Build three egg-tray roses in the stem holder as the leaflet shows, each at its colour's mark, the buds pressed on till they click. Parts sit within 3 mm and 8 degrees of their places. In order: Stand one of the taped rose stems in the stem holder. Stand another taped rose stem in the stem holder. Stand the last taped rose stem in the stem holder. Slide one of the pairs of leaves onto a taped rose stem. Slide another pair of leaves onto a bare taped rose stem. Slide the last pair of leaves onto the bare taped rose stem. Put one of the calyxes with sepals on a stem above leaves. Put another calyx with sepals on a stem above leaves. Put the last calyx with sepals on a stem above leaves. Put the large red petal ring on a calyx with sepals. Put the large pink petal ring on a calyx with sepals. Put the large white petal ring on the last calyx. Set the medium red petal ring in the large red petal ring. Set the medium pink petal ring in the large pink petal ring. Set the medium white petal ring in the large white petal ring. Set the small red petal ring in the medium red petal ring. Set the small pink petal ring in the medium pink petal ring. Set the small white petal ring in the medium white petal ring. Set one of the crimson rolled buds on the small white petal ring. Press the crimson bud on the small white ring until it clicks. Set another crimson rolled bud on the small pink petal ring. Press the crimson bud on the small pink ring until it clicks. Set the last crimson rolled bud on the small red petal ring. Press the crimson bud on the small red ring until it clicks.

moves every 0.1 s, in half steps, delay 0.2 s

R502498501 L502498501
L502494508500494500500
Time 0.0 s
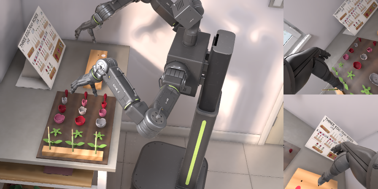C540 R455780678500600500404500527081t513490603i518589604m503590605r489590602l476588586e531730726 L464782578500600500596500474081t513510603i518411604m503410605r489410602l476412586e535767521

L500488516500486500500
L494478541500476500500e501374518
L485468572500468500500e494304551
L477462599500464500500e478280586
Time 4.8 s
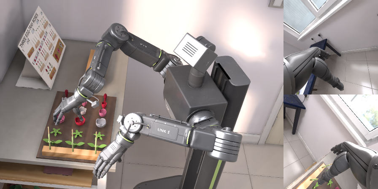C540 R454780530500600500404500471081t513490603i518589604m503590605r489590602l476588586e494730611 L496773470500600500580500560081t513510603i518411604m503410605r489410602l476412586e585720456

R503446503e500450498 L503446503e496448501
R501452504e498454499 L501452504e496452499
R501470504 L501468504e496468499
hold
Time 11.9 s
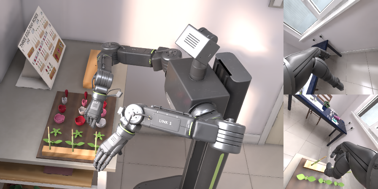C540 R480802546500600501469501405009t514524590i515554592m505537562r492534556l482533550e489774641 L496763470500600500580500560081t513510603i518411604m503410605r489410602l476412586e585710456

R502500501
hold
hold
R501520504
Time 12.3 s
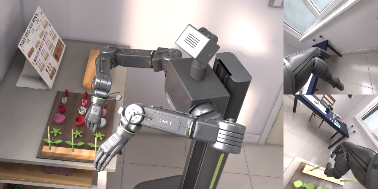C540 R481803542500600500473500404009t514524590i515555592m505537562r492534556l482533550e488775638 L496763470500600500580500560081t513510603i518411604m503410605r489410602l476412586e586710456

R500540506
R500558508
R500562506
R501564504
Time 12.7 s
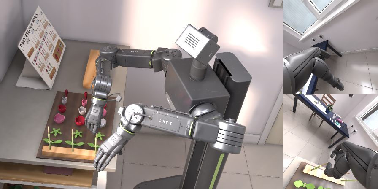C540 R481806542500600500473500404009t514524590i515555592m505537562r492534556l482533550e488776638 L496763470500600500580500560081t513510603i518411604m503410605r489410602l476412586e585710456

R500562502
R500552502
R502542501
R502526501
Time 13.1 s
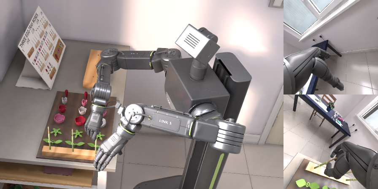C540 R480816543500600500473500404009t514524590i515555592m505537562r492534556l482533550e490782639 L496763470500600500580500560081t513510603i518411604m503410605r489410602l476412586e585710456

hold
hold
hold
hold
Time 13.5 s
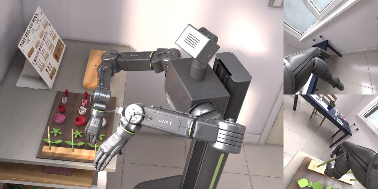C540 R480822543500600500473500404009t514524590i515555592m505537562r492534556l482533550e491784640 L496763470500600500580500560081t513510603i518411604m503410605r489410602l476412586e585710456

hold
hold
R501498504
hold
hold
R500500502
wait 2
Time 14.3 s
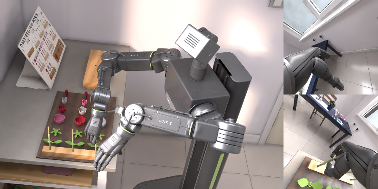C540 R480822543500600500473500404009t514524590i515555592m505537562r492534556l482533550e491784640 L496763470500600500580500560081t513510603i518411604m503410605r489410602l476412586e585710456

hold
R500498500
hold
hold
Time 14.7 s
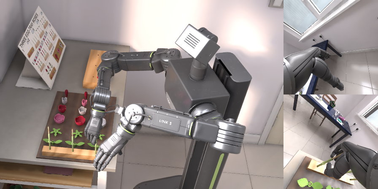C540 R480822543500600500473500404009t514524590i515555592m505537562r492534556l482533550e491784640 L496763470500600500580500560081t513510603i518411604m503410605r489410602l476412586e585710456

hold
hold
hold
Rt500504500i500496500
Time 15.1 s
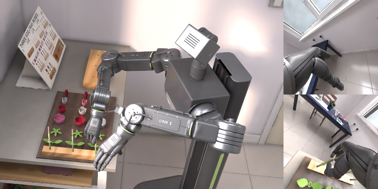C540 R480822543500600500473500404009t514524590i515555592m505537562r492534556l482533550e491784640 L496763470500600500580500560081t513510603i518411604m503410605r489410602l476412586e585710456

Rt501505500i501495500
Ri501495500
Ri500495500
Rt500501500i500495500
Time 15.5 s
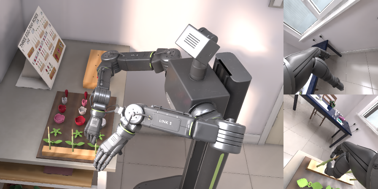C540 R480822543500600500473500404005t514527590i515552592m505537562r492534556l482533550e491784640 L496763470500600500580500560081t513510603i518411604m503410605r489410602l476412586e585710456

Rt500501500i501495500
Rt500502500i501495499
Rt500499500i500499500
Rt500502499i500498499m500500499r500500499l500500499
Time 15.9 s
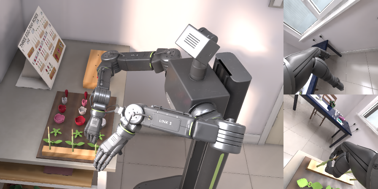C540 R480822543500600500473500404000t515529590i516547592m505537562r492534556l482533550e491784640 L496763470500600500580500560081t513510603i518411604m503410605r489410602l476412586e585710456

Rt500504498i500497498m500500497r500500497l500500498
R502494500l501500498
R502478500t501505498i501496498m500500497l501500498
R502462500m500500497r500500498l501500498
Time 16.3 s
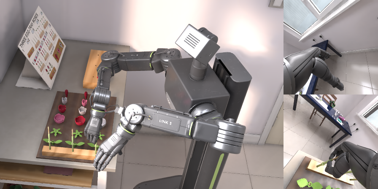C540 R480822543500600500473500404000t515529590i516545592m505537561r492534555l482533549e491784640 L496763470500600500580500560081t513510603i518411604m503410605r489410602l476412586e585710456

R500450502r500500498l500500498
R501446506500502500500m500500497r500500498l500500498
R501442512500508500500r500500498l500500498e493468506
R497442530500516500500e499468521
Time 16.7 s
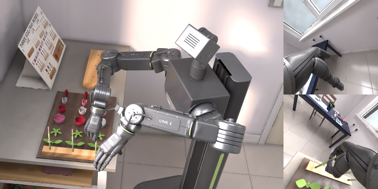C540 R480817542500600500473500404000t515530590i516545592m505537557r492534552l483533547e490782639 L496763470500600500580500560081t513510603i518411604m503410605r489410602l476412586e585710456

R490450568500528500500m500501498r500501498l500501499e514468556
R481462606500536502500e532470593
R476472632499542502500
R472480643500544502500
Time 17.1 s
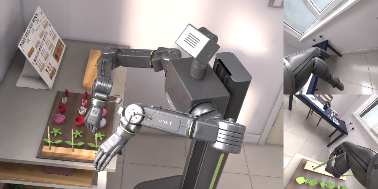C540 R479808547500600500466500406000t515530590i516545592m505537555r492534550l482533545e490777643 L496763470500600500580500560081t513510603i518411604m503410605r489410602l476412586e585710456

R471486646500544500500r499501499l500501499
R471492646500542500500
R471494646500542502500
R473498647500542502500
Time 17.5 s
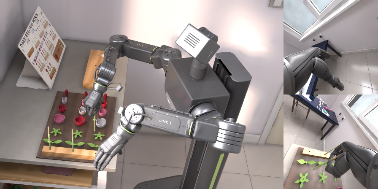C540 R475804569499600499444498417000t515530590i516545592m505538554r492535549l482534544e500773662 L496763470500600500580500560081t513510603i518411604m503410605r489410602l476412586e585710456

R473498647500542502500
R475500647500542500500
R475498647500542502500
R477498646502544501500
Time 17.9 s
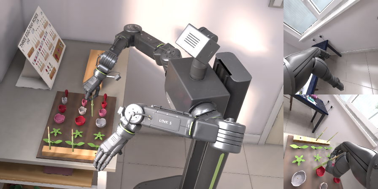C540 R470804593497600499426497433000t515530590i516545592m505538554r491535548l482535544e517766679 L496763470500600500580500560081t513510603i518411604m503410605r489410602l476412586e585710456

R479498646502544501500
R483498645500544502500
R485500646500544502500e588458523
R488500647500544502500e583462516
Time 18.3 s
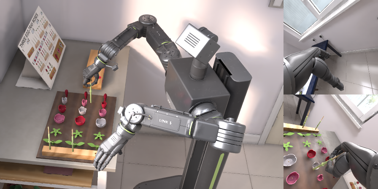C540 R466803617497600499412497453000t515530590i516545592m505538554r491535548l482535544e534758688 L496763470500600500580500560081t513510603i518411604m503410605r489410602l476412586e585710456

R490498647500546502500e575470512
R494498648500546502500
R498498647500546502500
R500498646500546502500
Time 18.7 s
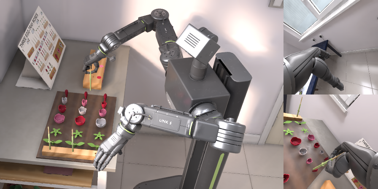C540 R464804641496600500403496476000t515530590i516545592m505538554r491535548l482535544e548751692 L496763470500600500580500560081t513510603i518411604m503410605r489410602l476412586e585710456

R504498647500546502500
R504498646500546502500
R508498646500546502500e531492498
R510498646500546502500
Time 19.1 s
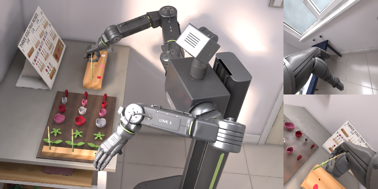C540 R464804665495600500400495502000t515530590i516545592m505538554r491535548l482535544e558746692 L496763470500600500580500560081t513510603i518411604m503410605r489410602l476412586e585710456

R510498646500548502500
R512498645500544502500
R512498645502534501500
R513498641502520501500
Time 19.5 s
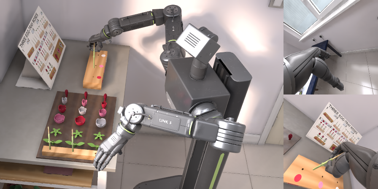C540 R465804690494600501404494528000t515530590i516545592m505538554r491535548l482535544e563745691 L496763470500600500580500560081t513510603i518411604m503410605r489410602l476412586e585710456

R511498631502510501500
R510498619
R507498599
R504498580
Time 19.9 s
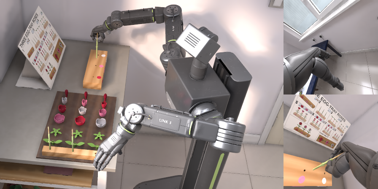C540 R467804713494600502410494542000t515530590i516545592m505538554r491535548l482535544e563744691 L496763470500600500580500560081t513510603i518411604m503410605r489410602l476412586e585710456

R503498559
R502496541
R502498522
hold
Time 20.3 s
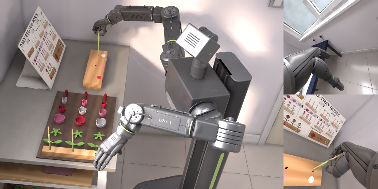C540 R468804728494600502410493543000t515530590i516545592m505538554r491535548l482535544e561747692 L496763471500600500580500560081t513510603i518411604m503410605r489410602l476412586e585710456

hold
hold
hold
hold
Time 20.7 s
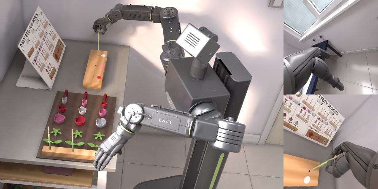C540 R468804731494600503410493543000t515530590i516545592m505538554r491535548l482535544e559748692 L496763470500600500580500560081t513510603i518411604m503410605r489410602l476412586e585710456

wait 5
R503496497
hold
hold
hold
R503504497
R503512497
R503520495
R503522495
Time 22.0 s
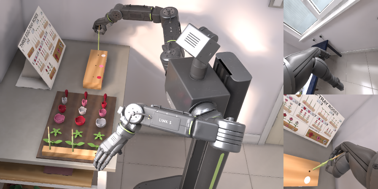C540 R468804731494600503410493543000t515530590i516545592m505538554r491535548l482535544e560748692 L496763470500600500580500560081t513510603i518411604m503410605r489410602l476412586e585710456

R503522495
R503522497
R501520498
R502518500
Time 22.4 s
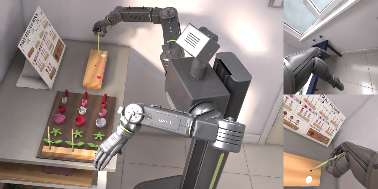C540 R468807730494600503410493543000t515530590i516545592m505538554r491535548l482535544e559748692 L496763471500600500580500560081t513510603i518411604m503410605r489410602l476412586e585710456

R504514499
R504510499
R504506499
R502506500
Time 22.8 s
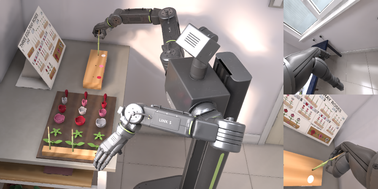C540 R468811730494600503410493543000t515530590i516545592m505538554r491535548l482535544e558749692 L496763470500600500580500560081t513510603i518411604m503410605r489410602l476412586e585710456

R502508500
R502508500
hold
hold
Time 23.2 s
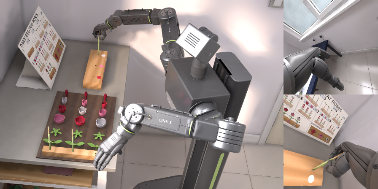C540 R468813730494600503410493543000t515530590i516545592m505538554r491535548l482535544e558749692 L496763470500600500580500560081t513510603i518411604m503410605r489410602l476412586e585710456

hold
R503502497t501503499i500495497
R501506498
R501512498
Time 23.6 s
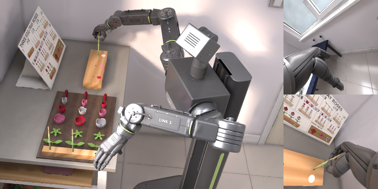C540 R468813730494600503410493543000t515530590i516545592m505538554r491535548l482535544e558749692 L496763471500600500580500560081t513510603i518411604m503410605r489410602l476412586e585710456

R502518500
R504524499
R504526499
R503526497
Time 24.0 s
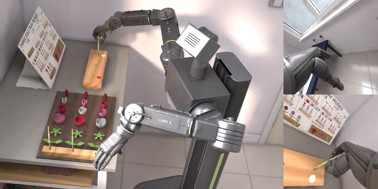C540 R468815730494600503410493543000t515530590i516545592m505538554r491535548l482535544e557750692 L496763470500600500580500560081t513510603i518411604m503410605r489410602l476412586e585710456

R501522498
R502514500
R502506500
hold
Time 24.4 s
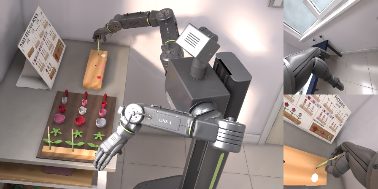C540 R468820730494600503410493543000t515530590i516545592m505538554r491535548l482535544e556751692 L496763471500600500580500560081t513510603i518411604m503410605r489410602l476412586e585710456

hold
Ri501497498
Rt500501500i500499500
Rt500499500i500501500
Rt500498500i500501500
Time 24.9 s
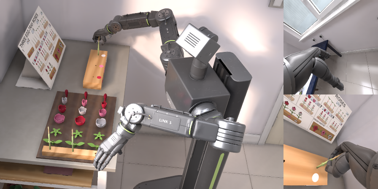C540 R468821730494600503410493543000t515530590i516545592m505538554r491535548l482535544e555751692 L496763470500600500580500560081t513510603i518411604m503410605r489410602l476412586e585710456

Rt500498500i500502500
Rt500497500i499502500
Rt500495500i499507500m500500501r500500501l500500501
Ri499507499m500499504l500499503
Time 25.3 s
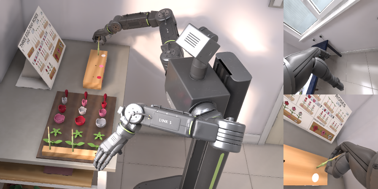C540 R468821730494600503410493543002t515528590i516547592m505538554r491535548l482535544e555751692 L496763470500600500580500560081t513510603i518411604m503410605r489410602l476412586e585710456

Rt499498500m500500505r500499505
Rm500500505l501498504
R502494500i500501500m500500505r500500503l501499503
R502472500r500500502e510498499
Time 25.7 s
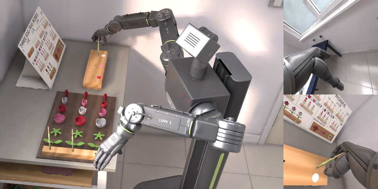C540 R468821730494600503410493543009t515524590i515554591m505537557r491535550l481534546e555751692 L496763470500600500580500560081t513510603i518411604m503410605r489410602l476412586e585710456

R504446499r500500502l500500501e519498501
R503420497l500500501
R503404497
R502402500r500500501
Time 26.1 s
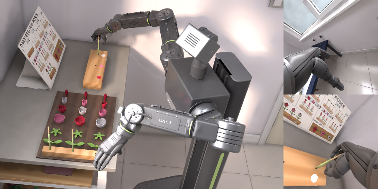C540 R468818730494600503410493543009t514524590i515555591m505537562r491534554l482533549e557751692 L496763471500600500580500560081t513510603i518411604m503410605r489410602l476412586e585710456

R502408500
R501436498
hold
R504488499
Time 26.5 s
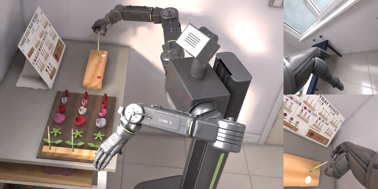C540 R468803730494600503410493543009t514524590i515555591m505537562r491534555l482533550e560749692 L496763470500600500580500560081t513510603i518411604m503410605r489410602l476412586e585710456

hold
hold
hold
R500498469500494500500
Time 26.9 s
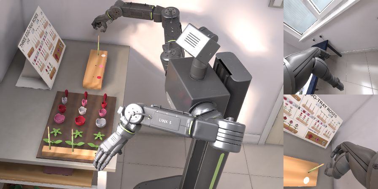C540 R468799730494600503410493543009t514524590i515555591m505537562r491534555l482533550e561748692 L496763471500600500580500560081t513510603i518411604m503410605r489410602l476412586e585710456

R500498434500486500500
R496496396500478500500
R496496371501472498500
R494496355500470498500
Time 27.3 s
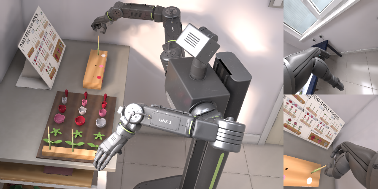C540 R467799724494600503408493539009t514524590i515555591m505537562r491534555l482533550e562747692 L496763471500600500580500560081t513510603i518411604m503410605r489410602l476412586e585710456

R495498349500468498500
R495500349500468498500
R495500349500468498500
R495498349498466499500e484508502
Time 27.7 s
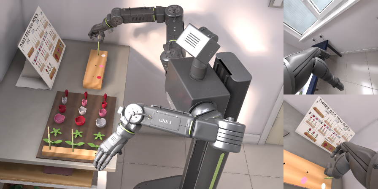C540 R466798701494600503403494523009t514524590i515555591m505537562r491534555l482533550e565744691 L496763470500600500580500560081t513510603i518411604m503410605r489410602l476412586e585710456

R494498347498466499500e472516503
R495498349498466499500
R494500347500468498500
R495500349500468498500
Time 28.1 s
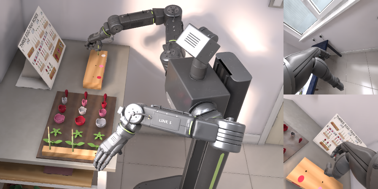C540 R464798677495600502400495505009t514524590i515555591m505537562r491534555l482533550e563745691 L496763470500600500580500560081t513510603i518411604m503410605r489410602l476412586e585710456

R493502349500468498500
R493502349500466498500
R493504349498466499500
R495504349498466499500
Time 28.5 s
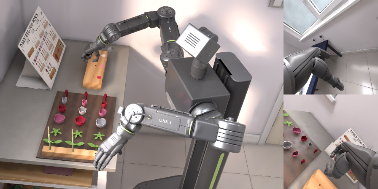C540 R462799652496600501401496487009t514524590i515555591m505537562r491534555l482533550e554748692 L496763470500600500580500560081t513510603i518411604m503410605r489410602l476412586e585710456

R495504351498468499500
R495504351500468498500
R493504351500468498500
R493504351500468500500
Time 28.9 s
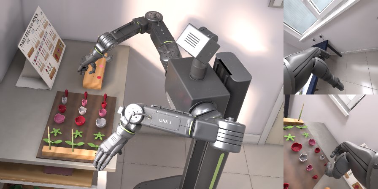C540 R461800627497600500405497468009t514524590i515555591m505537562r491534555l482533550e539755690 L496763470500600500580500560081t513510603i518411604m503410605r489410602l476412586e585710456

R493504351500468500500e385554430
R495504351500468500500
R495504351500468498500
R495504351500468498500
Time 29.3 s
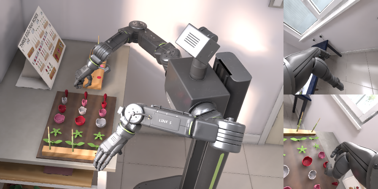C540 R459801603498600500413498452009t514524590i515555591m505537562r491534555l482533550e520765681 L496763470500600500580500560081t513510603i518411604m503410605r489410602l476412586e585710456

R493504351500468498500
R493504351498468500500e418526389
R495504351498468500500e426506387
R495504351498468500500e433494383
